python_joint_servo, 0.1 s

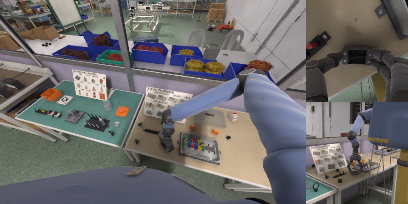R joints 81 13 -127 123 -60 -27 -35, 422 -10 39, -1 0 -100, -65 -76 1, 69, tips 0 -46 176, 15 46 178, -15 46 178. Torso joints 843. Base. Camera 132 15 905, 62 16 -77, 24 -97 0
arm.servo_j([1.422, 0.235, -2.215, 2.141, -1.052, -0.470, -0.603])
arm.gripper.move(0.069)
arm.move_thumb(0.000, -0.046, 0.176)
arm.move_index(0.015, 0.046, 0.178)
arm.move_middle(-0.015, 0.046, 0.178)
torso.move(0.843)
base.move(0.000, 0.000, 0.000)

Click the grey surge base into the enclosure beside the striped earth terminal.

arm.servo_j([1.427, 0.235, -2.212, 2.145, -1.056, -0.467, -0.598])
arm.gripper.move(0.054)
arm.move_thumb(0.000, -0.011, 0.167)
arm.move_index(0.015, 0.016, 0.172)
arm.move_middle(-0.015, 0.016, 0.172)
